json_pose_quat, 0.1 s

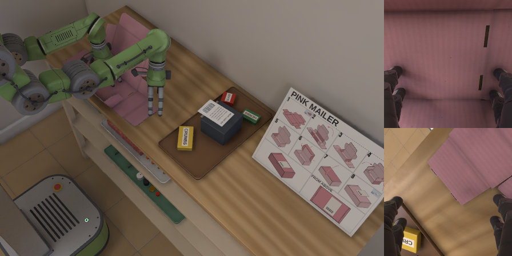R 536 -262 930, -26 -11 -96, 61 76 -25, 126, tips 18 -74 147, 18 74 146, -18 74 146, -18 -74 147. L 523 46 875, 1 0 -100, 3 100 0, 126, tips 19 74 146, 18 -74 147, -18 -74 147, -18 74 147. Base. Camera -74 -1092 2110, 42 43 -80, 71 -70 0
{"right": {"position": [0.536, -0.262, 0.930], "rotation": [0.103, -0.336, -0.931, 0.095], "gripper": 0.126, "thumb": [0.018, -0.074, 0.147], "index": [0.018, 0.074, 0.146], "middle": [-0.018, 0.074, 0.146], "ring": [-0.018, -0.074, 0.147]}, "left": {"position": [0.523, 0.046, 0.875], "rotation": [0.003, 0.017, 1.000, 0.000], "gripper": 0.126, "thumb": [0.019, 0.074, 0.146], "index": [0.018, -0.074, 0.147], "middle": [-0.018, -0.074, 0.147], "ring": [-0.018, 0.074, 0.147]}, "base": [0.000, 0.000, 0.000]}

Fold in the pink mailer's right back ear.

{"right": {"position": [0.571, -0.263, 0.921], "rotation": [0.120, -0.331, -0.931, 0.102], "thumb": [0.019, -0.074, 0.147], "index": [0.018, 0.075, 0.146], "middle": [-0.018, 0.074, 0.147]}, "left": {"position": [0.521, 0.048, 0.865], "rotation": [0.001, 0.014, 1.000, 0.000], "gripper": 0.117, "thumb": [0.018, 0.068, 0.149], "index": [0.018, -0.067, 0.149], "middle": [-0.018, -0.073, 0.147], "ring": [-0.018, 0.071, 0.148]}}
